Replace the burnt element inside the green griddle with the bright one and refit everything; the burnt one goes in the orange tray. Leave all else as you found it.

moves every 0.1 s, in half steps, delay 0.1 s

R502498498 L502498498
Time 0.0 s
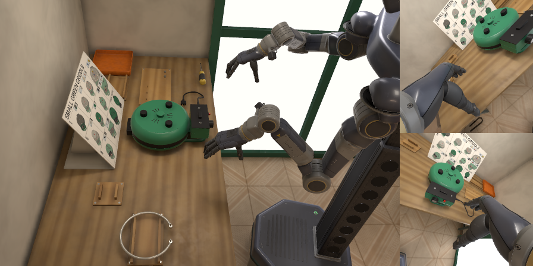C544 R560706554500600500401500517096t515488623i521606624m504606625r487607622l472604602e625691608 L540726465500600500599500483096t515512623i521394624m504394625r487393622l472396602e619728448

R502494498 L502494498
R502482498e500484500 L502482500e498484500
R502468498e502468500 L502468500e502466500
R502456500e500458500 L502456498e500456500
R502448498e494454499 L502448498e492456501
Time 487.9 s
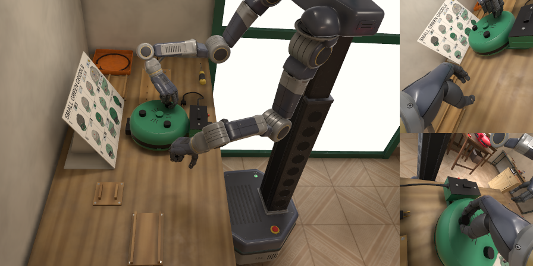C544 R485740547500600500579500439020t514529624i524564625m506564625r490543556l478542551e533691581 L506730458500600500583500445041t515481625i524426625m506425625r490460566l479461559e583704484

hold
R504500502500502500500
R504500502500516500500
R504500502500532500500
R504500502500554500500
R504500502500576500500
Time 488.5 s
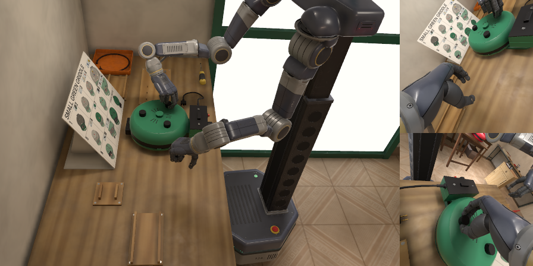C544 R485740547500600500571500430020t514529624i524564625m506564625r490543556l478542551e536693582 L506730458500600500583500444041t515481625i524426625m506425625r490460566l479461559e583704484

R506500503500594500500
R506500501500604500500
R506500501500608500500
R506500501500608500500
R506500501500604500500
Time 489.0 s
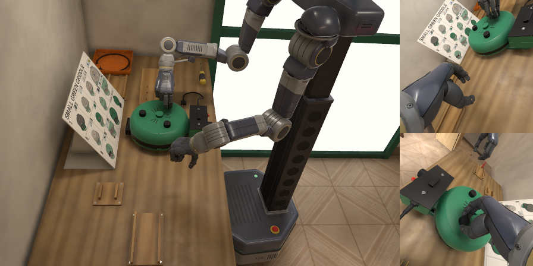C544 R485740547500600500480500402020t513529624i524564625m506564625r490543556l478542551e563704587 L506730458500600500583500444041t515481625i524426625m506425625r490460566l479461559e582704484

R506500501500600500500t505512497
R506500499500594502500
R506500499500588502500
R506500499500586500500
R504500496500586500500
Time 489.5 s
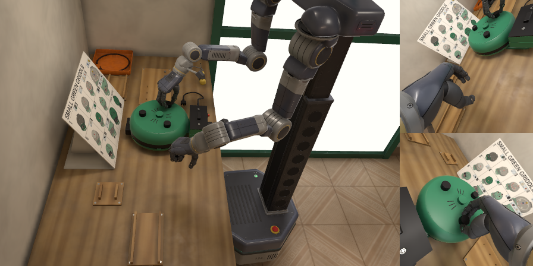C544 R486740547500600500411500455020t515530624i524565625m506565625r490543556l478542551e577706594 L506730458500600500583500444041t515481625i524426625m506425625r490460566l479461559e582704484

R504500496502586500500t503510498i499492498m500493498
R502500496502594500500
R502502496500604500500
R502502496500608500500
R500500496502608500500e445480415
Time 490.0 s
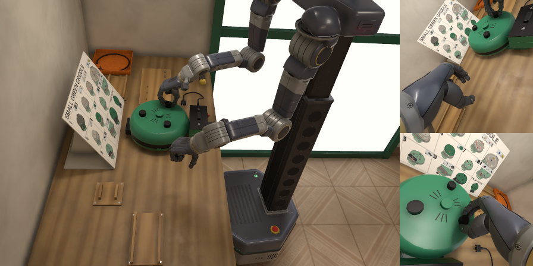C544 R486740547500600499409501542020t515530624i524565625m506564625r490543556l478542551e567704584 L506730458500600500583500444041t515481625i524426625m506425625r490460566l479461559e582704484

R500500496502608500500
R500500496500606500500
R500500498500590500500
R500500498500566498500
R500498498500538498500
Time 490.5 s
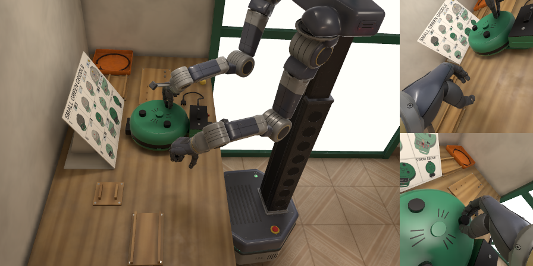C544 R486740547500600500474500597020t515529624i524564625m506564625r490543556l478542551e556697567 L506730458500600500583500444041t515481625i524426625m506425625r490460566l479461559e582704484

R500494498500514500500
hold
hold
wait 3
Rt502507498i499496499m500497498
R500494498498494500500t500501500i500499500m500499500
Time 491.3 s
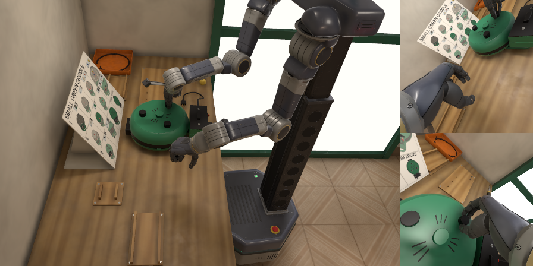C544 R486740547500600500491500600020t515529625i524565625m506564625r490543556l478542551e553695563 L506730458500600500583500445041t515481625i524426625m506425625r490460566l479461559e582704484

R500494498498484500500t500499500i500501500m500501500
R502496500500472502500t500497500i500502500m500502500
R502498500500450502500t500496500i500503500m500503500
R502498502500426500500t500496500i500503500m500504500
R504498502500408500500t500497500
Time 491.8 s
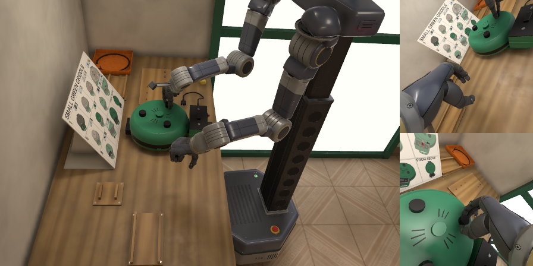C544 R486740546500600500453500588029t515525625i524569626m506569626r490543556l478542551e559700571 L506730458500600500583500445041t515481625i524426625m506425625r490460566l479461559e582704484

R504500504500396500500m500501499
R504500504500392500500i500499500r500498504l500499502
R504500504500394500500i500499500r500499504l501498505
R502500504500400500500r500498507l500499504
R502500504498404500500
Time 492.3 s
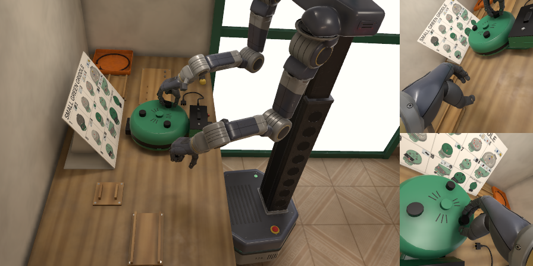C544 R486740547501600501402501518031t515524625i524569626m506570625r490541560l478540554e571705589 L506730458500600500583500444041t515481625i524426625m506425625r490460566l479461559e582704484

R500500502498408500500i500501500r500501503l500500502
R500500502500412502500r500500502
R500500504500414502500r500500502
R500500504500412500500l500500502
R500498502498410500500r500500502
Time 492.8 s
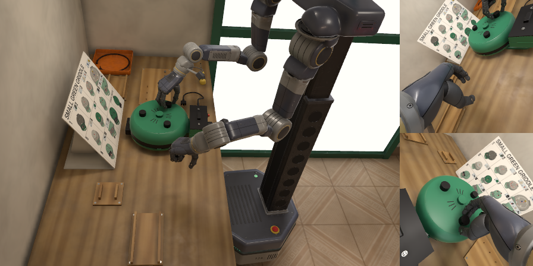C544 R486740547500600501428501430031t515524625i524570626m506570625r490541565l478540558e573706592 L506730458500600500583500444041t515481625i524426625m506425625r490460566l479461559e582704484

R500500502498404500500l501500501
R500500500500396500500l501500501
R502498500500392500500e405476465
R502498500500392500500l500499501
R502498498500392500500
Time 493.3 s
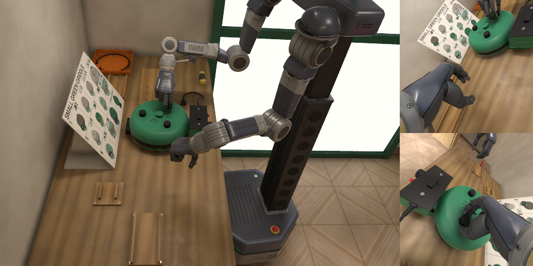C544 R486740547500600500518500402031t515524625i524570626m506570625r490541566l478540559e551701584 L506730458500600500583500445041t515481625i524426625m506425625r490460566l479461559e582704484

R502498502500394500500
R502498502500412500500
R502498502500434500500
R502498502500462500500
hold
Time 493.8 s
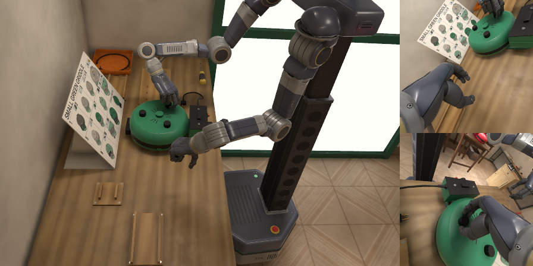C544 R485740547500600500579500439031t515524625i524570626m506570625r490541566l478539560e534691581 L506730458500600500583500445041t515481625i524426625m506425625r490460566l479461559e583704484

R504500500500498500500
hold
Rt500503500i499496500m500498500
Rt500506500i499494500m500496500
R502500500500502502500i500494500
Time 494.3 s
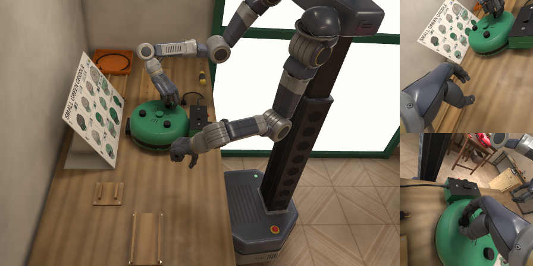C544 R486740547500600500580500439027t515526625i523567626m506568625r490541566l478539560e534691581 L506730458500600500583500444041t515481625i524426625m506425625r490460566l479461559e582704484

Rt500500499i500494500m500496501
R502498500498502500500t500499499m500496500
Ri500499500m500495500
R502500502500504500500i500500499m500494499
R502500502500506500500t500504500i500496499m500499500
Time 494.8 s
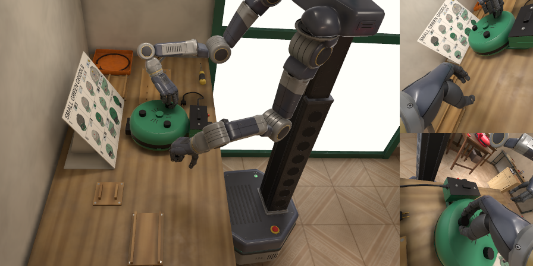C544 R486740547500600500579500438024t515525624i524563626m506563626r490541566l478539560e534692581 L506730458500600500583500445041t515481625i524426625m506425625r490460566l479461559e582704484

R502498502500510500500t501508498i499493498m500498498r500500497l501501498
R500498502500520500500t501509498m500497498
R502498502500534500500t501509498m500496498r500500497l501501497
R502498502500554500500i499494499r500500497
R502498500500572502500r500500497l500500498
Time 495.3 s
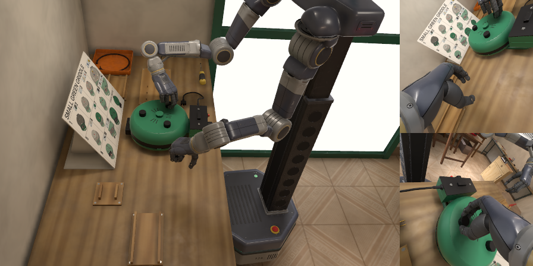C544 R486740547500600500563500422021t514527624i524562626m506563625r490541563l479540557e537694582 L506730458500600500583500445041t515481625i524426625m506425625r490460566l479461559e582704484

R502498500500588502500m500495498r500500497l500500498
R502498502500598500500t502509498i499494498r500500497l500500498
R502500502500602500500l500501498
R502500502500604500500t503510498i499493498m499494498r500501497l500501498
R502498502500602500500t503511498i498493498l500501498
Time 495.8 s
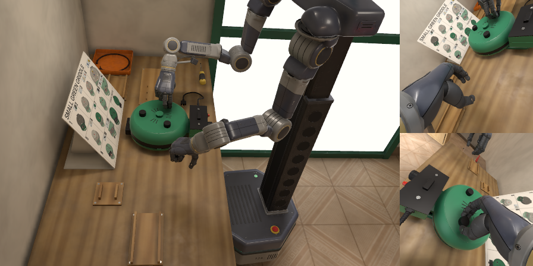C544 R486740547500600500469500405021t514527624i524562626m506564625r490541559l478541553e564704587 L506730458500600500583500445041t515481625i524426625m506425625r490460566l479461559e582704484

R504500502500598500500r500501498l500501498
R504500500500592500500i498492498r500501498
R504500500500588500500m500493497
R504500500502586500500
R504500500502586500500
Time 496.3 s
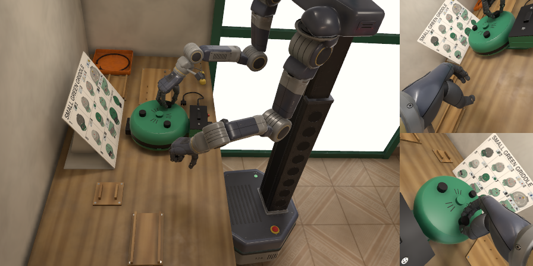C544 R485740547500600500410500456021t515528624i524562626m506564625r490542556l478542551e576706593 L506730458500600500583500444041t515481625i524426625m506425625r490460566l479461559e582704484

R504500500502586500500
R504500500502592500500
R504500500502600498500
R502500500502604498500
R502500500502606498500e447478415
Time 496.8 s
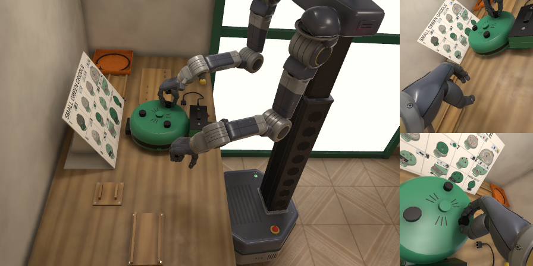C544 R485740547500600499409501542021t515527624i524562626m506563625r490542556l478542551e570705588 L506730458500600500583500444041t515481625i524426625m506425625r490460566l479461559e582704484

R504500500502606498500
R504500500502606498500
R504498500502590498500
R504498498502568498500
R504498498502540498500
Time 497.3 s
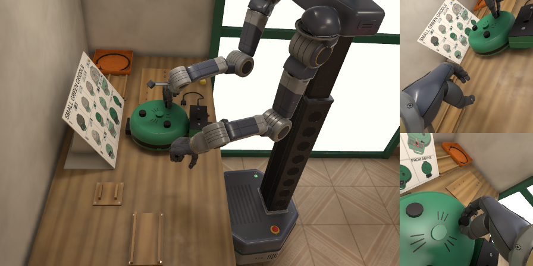C544 R485740547499600499479500598021t515527624i524562626m506563625r490542556l478542551e556697567 L506730458500600500583500444041t515481625i524426625m506425625r490460566l479461559e582704484

hold
R504498498500502498500
hold
Rm500495498r500501500
Rt501504499i499497499m500498499
R504498498500496498500t500499500i500501500m500501500r500499500
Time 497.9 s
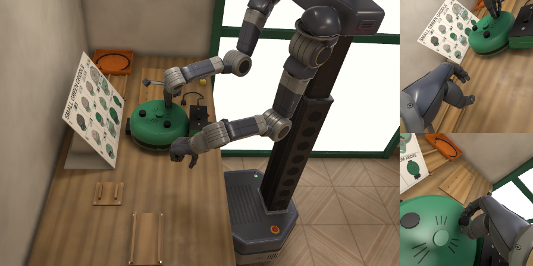C544 R485740547499600500491500600021t515527624i524562626m506563625r490543556l478542551e553695563 L506730458500600500583500445041t515481625i524426625m506425625r490460566l479461559e583704484

R504498498500488498500t500498500i500502500m500502500r500499500
R504500500500478498500t500497500i500502500m500502500
R504500500500456498500t500496500i500503500m500503500
R502498502500432500500i499507499m500504500r500499502l500499501
R502500502500412500500t500499500r500499506l501498505
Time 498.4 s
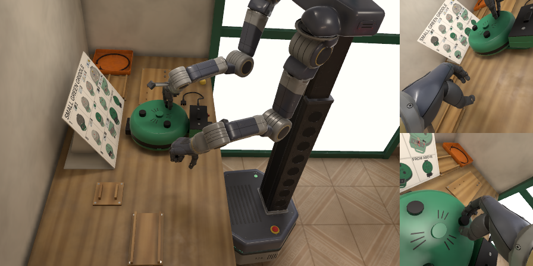C544 R485740547500600500465500594029t515523624i524567627m506567625r490542556l478542551e556697567 L506730458500600500583500445041t515481625i524426625m506425625r490460566l479461559e583704484

R504500502500400500500t500501500i500503499l500499503
R504498502500394500500i500500499l501499505
R502498502500392500500i500499500r500500502l501499504
R502500504500396500500i500499500r500500502
R502500504498402502500r500500502l500500502
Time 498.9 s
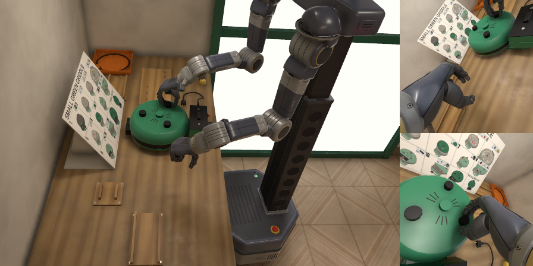C544 R486740547501600501403501523032t515524624i523571625m506570625r490541563l479539558e570705587 L506730458500600500583500444041t515481625i524426625m506425625r490460566l479461559e582704484

R502500502498408502500r500500502l500500501
R500500502500412500500r500500502
R500500504500414500500
R500498502498414500500
R500498500498410500500
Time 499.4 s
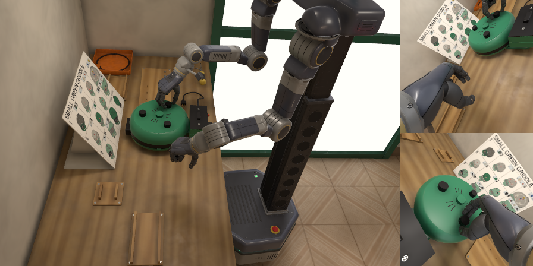C544 R486740547501600500424501435031t515524624i524570625m506570625r490541566l479539559e574705592 L506730458500600500583500445041t515481625i524426625m506425625r490460566l479461559e582704484

R502500502500406502500
R502500502500398502500
R502498500500392500500
R500498500500392500500e399470468
R502498500500392500500
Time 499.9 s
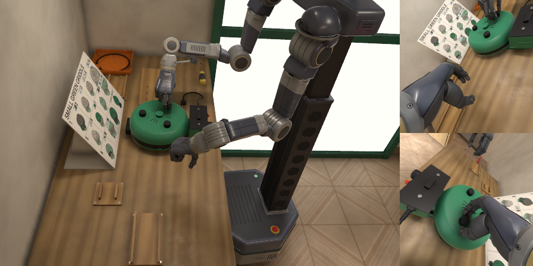C544 R485740547500600500502500400031t515524624i524570625m506570625r490541566l479539559e558703586 L506730458500600500583500445041t515481625i524426625m506425625r490460566l479461559e582704484

R502498500500392500500
R502498502500404500500
R502498502500426500500
R502498502500454500500
R504498502500482500500
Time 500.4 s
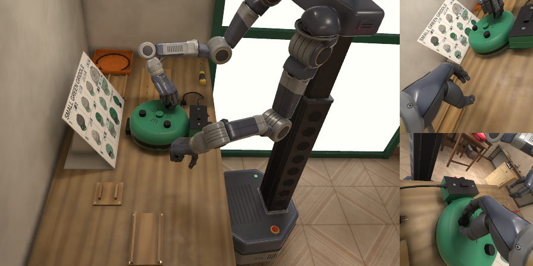C544 R485740547500600500577500436031t515524624i524570625m506570625r490541566l479539559e535692582 L506730458500600500583500445041t515481625i524426625m506425625r490460566l479461559e583704484

hold
R502500500
hold
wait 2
Rt500504500i500496500m500496500
Rt500505500m500495500
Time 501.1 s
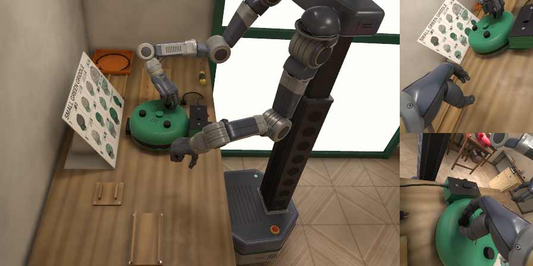C544 R485740547500600500579500439031t515524624i524570625m506570625r490541566l479539559e534691581 L506730458500600500583500444041t515481625i524426625m506425625r490460566l479461559e583704484

Ri500495500m500495500
R502498500500502500500t500499500i500495500m500495500
R502498500500504500500i500495500m500495500
Rt500501500i500499500m500499500
R502500502500506502500t501506499i500499499m500498498
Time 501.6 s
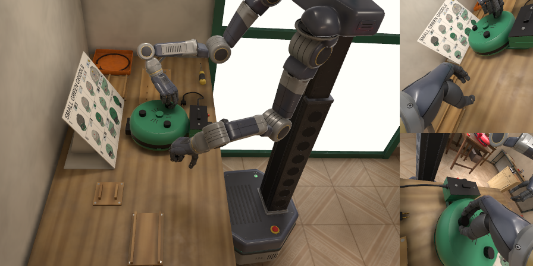C544 R486740547500600500578500438024t515525625i524563626m506563626r490541566l479539559e534691581 L506730458500600500583500445041t515481625i524426625m506425625r490460566l479461559e583704484

R502500502500512500500t501511498i499497499m500496498r500500497l500500498
R502500502500522500500t501513497i499495498m500494497
R502498502500536500500t501512497r500500497l501500497
R504498500500558500500i499494498m500493497r500500497
R504498500500576500500i499494499m500493498l501501498
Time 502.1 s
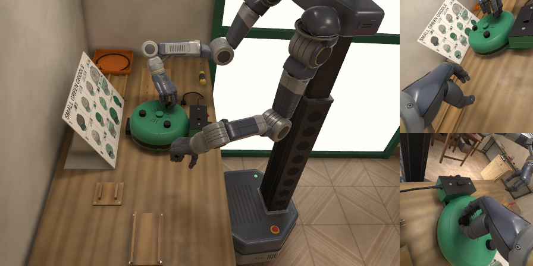C544 R485740547500600500561500421021t514528624i524563625m506564625r490541562l479539557e538694582 L506730458500600500583500444041t515481625i524426625m506425625r490460566l479461559e583704484

R502498500500590500500t502511497r500500497l500500498
R502498500500600500500i499495499l500500498
R502500500500604502500r499500497l500500498
R502500502500604502500
R502500502500600500500r500501498l500501498
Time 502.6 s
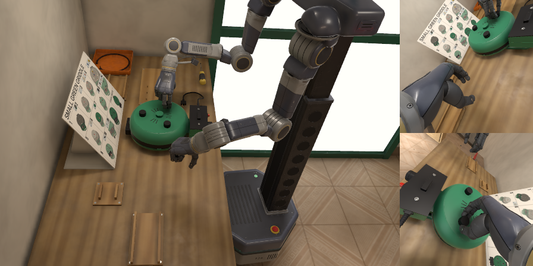C544 R485740547500600501465500406021t514528624i524563625m507563626r490540558l479540553e565704588 L506730458500600500583500445041t515481625i524426625m506425625r490460566l479461559e582704484

R502500502500596500500
R502500500500592500500
R504500500500588500500r499501499l500501499
R504500500500584500500
R502500500500586500500
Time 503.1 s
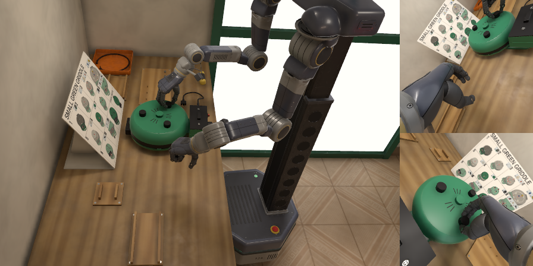C544 R485740547500600500406500466021t514528624i524563625m507564626r490542556l478541551e576706594 L506730458500600500583500444041t515481625i524426625m506425625r490460566l479461559e582704484

R502500500502588500500
R502500500502594500500
R502500500500602498500
R502500500500606498500e450486426
R502500502500606500500
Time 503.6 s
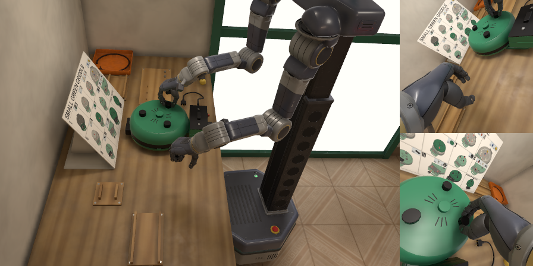C544 R485740547500600500411501546021t515528624i524563625m507563626r490542556l478541551e570705587 L506730458500600500583500445041t515481625i524426625m506425625r490460566l479461559e582704484

R502500500500606500500
R502498502500602500500
R502498500500584500500
R502498500500562498500
R504498502500534498500
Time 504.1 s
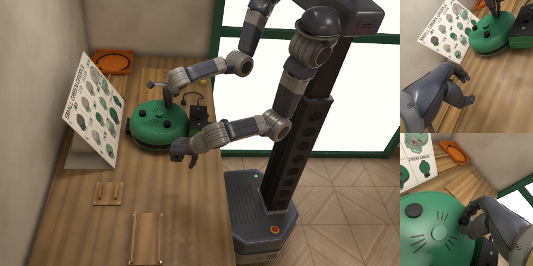C544 R485740547500600500486500599021t515528624i524563625m507563626r490542556l478541551e554695564 L505730458500600500583500444041t515481625i524426625m506425625r490460566l479461559e582704484

R502498502500512500500
hold
hold
R502498500498498500500t502509498i499495499m499495498r500501499
R502498500498494500500t501503499i500498499m500498499
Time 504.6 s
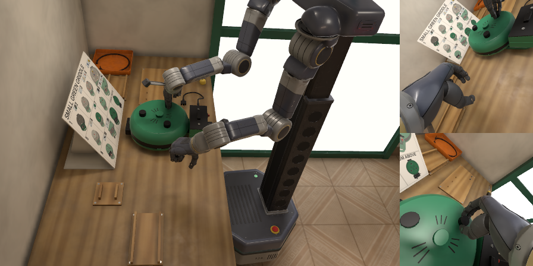C544 R485740547500600500491500600021t515528624i524563625m506564626r490542556l478541551e553694563 L506730458500600500583500445041t515481625i524426625m506425625r490460566l479461559e583704484

R502498502500484500500t500499500i500501500m500501500r500499500
R502498500500472500500t500498500i500502500m500502500r500499500
R502500500500450502500t499497500i500503500m500503500
R502500502500426502500t499496500i500503500m500504500
R502500502500408500500t500498500i500503500
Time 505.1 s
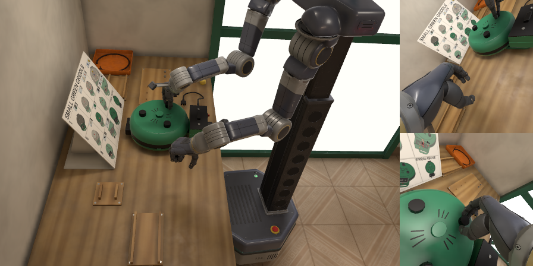C544 R485740547500600500461500592027t515525624i524567626m506567626r490542556l478541551e557698568 L506730458500600500583500444041t515481625i524426625m506425625r490460566l479461559e583704484

R502500502500398500500
R504500502500394500500m500502500r500500503l500499502
R504498502500394500500r500499504l500499503
R502498502498398500500r500499507l501497504
R502500502498404500500l501499505
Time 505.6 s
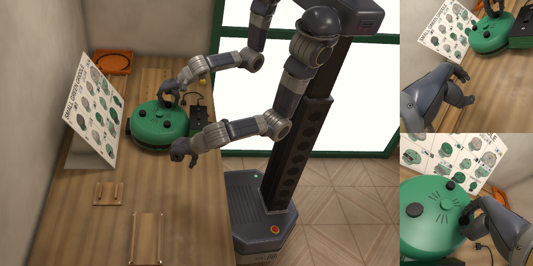C544 R486740547501600500400501509031t515524624i524569626m506570626r490540560l478540554e573705591 L506730458500600500583500444041t515481625i524426625m506425625r490460566l479461559e582704484

R502500502500408502500m500500499r500500504
R500498504500412502500r500500502l500501503
R500498504500414500500r500500502l500500502
R500500502500412500500
R502500500498410500500r500500501
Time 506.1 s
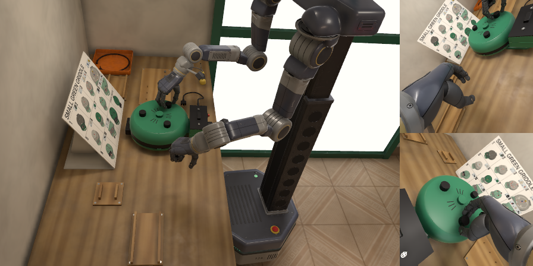C544 R486740547500600501422501437031t515524624i524569626m506570625r490540565l478539559e575705593 L506730458500600500583500445041t515481625i524426625m506425625r490460566l479461559e582704484

R502500500498404500500
R502498502500396500500e416486462
R502498502500392500500
R502498498500392500500
R500498500500392500500
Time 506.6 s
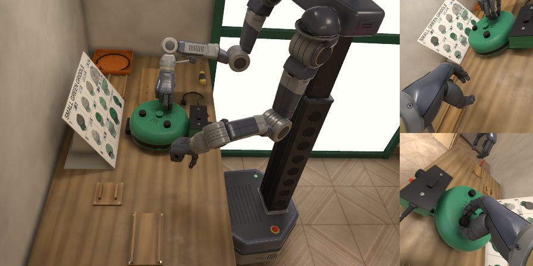C544 R486740547500600500518500402031t515524624i524569626m506570625r490540566l478539559e551701584 L506730458500600500583500445041t515481625i524426625m506425625r490460566l479461559e582704484

R502498502500394500500
R502498504500410500500
R502498502500434500500
R502498502500462500500
hold
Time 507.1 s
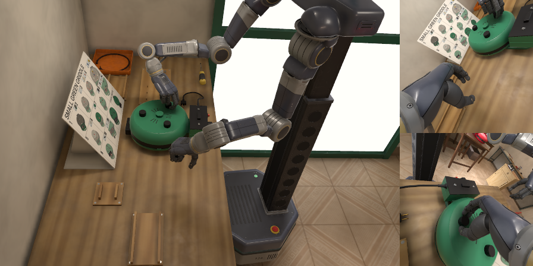C544 R485740547500600500579500439031t515524624i524569626m506570625r490540566l478539559e534691581 L506730458500600500583500445041t515481625i524426625m506425625r490460566l479461559e583704484

R504500500
hold
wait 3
R500500500
hold
hold
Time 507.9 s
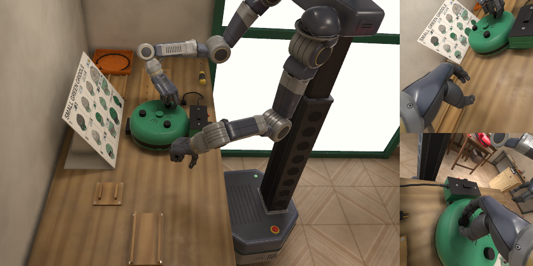C544 R485740547500600500579500439031t515524624i524569626m506570625r490540566l478539559e534691581 L506730458500600500583500444041t515481625i524426625m506425625r490460566l479461559e582704484

Rt500502500i500497499m500498500
Rt500504500i500494499m500496500
R504498500500502500500i500495500m500496500
Rt500504500m500496500
R502500502500502500500t500499500i500496500m500496500
R502500502500504500500i500495500m500496500
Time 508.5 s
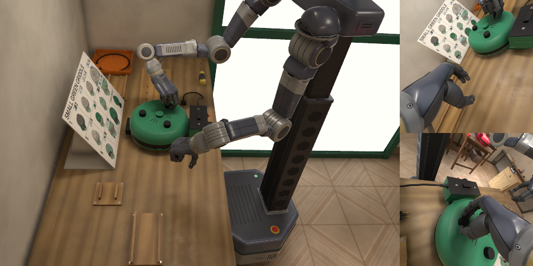C544 R485740547500600500578500438024t515526624i524564625m506565625r490540566l478539559e534691581 L506730458500600500583500444041t515481625i524426625m506425625r490460566l479461559e582704484

R502498500500506500500i500499500m500496500
R502498502500510502500t500505499i499498499m500499499
R502500502500522502500t501510498i499497498m500498498r500500498l501500498
R502500502500538500500t501511498i499495498m500497498r500500497
R502498502500558500500t502508499i499496499m500497499l501501497
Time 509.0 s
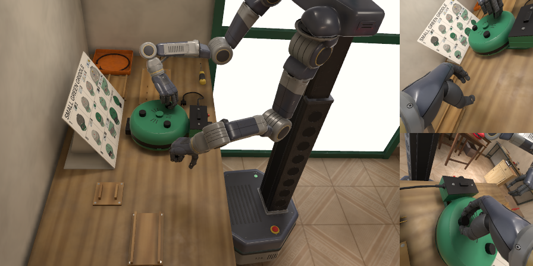C544 R485740547500600500569501428022t514527624i524563625m506564625r490540565l479539558e536693582 L506730458500600500583500445041t515481625i524426625m506425625r490460566l479461559e582704484

R502498500500576500500r500500497
R502498500498590500500r500500497l501500498
R502498502500600500500l500500498
R502500502500604500500t502509498m500496499r500500497l500500498
R502500502500604500500i499495499l500500498
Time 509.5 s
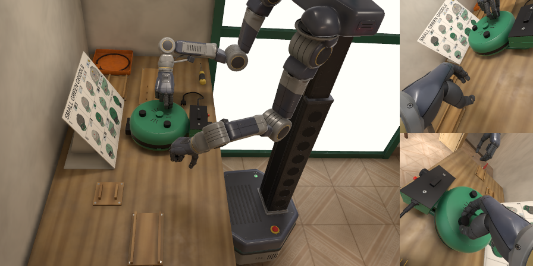C544 R485740547500600501494501400021t514527624i524563625m506564625r490540561l479540555e554702585 L506730458500600500583500444041t515481625i524426625m506425625r490460566l479461559e582704484

R502500502500600500500t502510497i499494498m499495498r500501497l500501498
R504500502500596502500m499494498l500501498
R504500500500592502500t502509498l500501498
R502500500500588500500r500501499
R502500502500584500500
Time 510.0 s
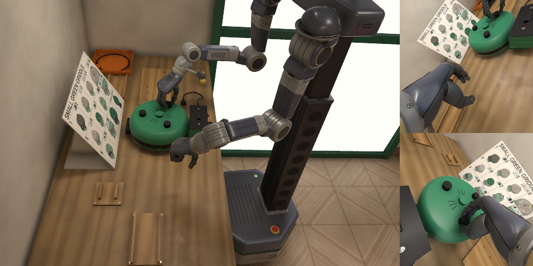C544 R485740547500600500412500452021t514528624i524563625m506564625r490541557l478541551e576706593 L506730458500600500583500445041t515481625i524426625m506425625r490460566l479461559e582704484

R504500502500586500500
R504500500500588500500r499501499l500501500
R504500500500594498500
R504500500500602498500
R502500500502606500500e450486424
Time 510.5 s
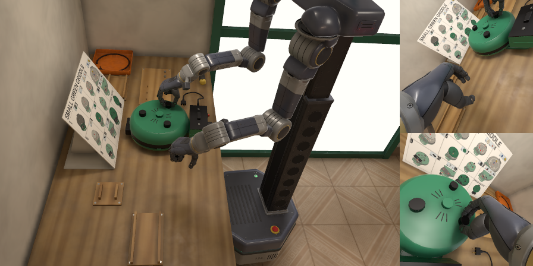C544 R485741547500600499404500527021t515528624i524563625m506564625r490542556l478542551e573706591 L506730458500600500583500444041t515481625i524426625m506425625r490460566l479461559e582704484

R504500500502606500500
R504500500500606498500
R504500502500604498500
R504498500500584500500
R504498500500562500500
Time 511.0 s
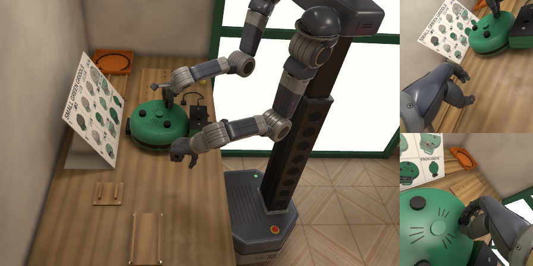C544 R485741547500600500476500597021t515528624i524563625m506564625r489542556l478542551e556697566 L505730458500600500583500444041t515481625i524426625m506425625r490460566l479461559e582704484

R504498502500534500500
R504498502498512500500t500509498r500501500
R504498502498502500500
hold
Rt499507498i499495499m500496498
R502498500500496500500t500503499i500498499m500499499
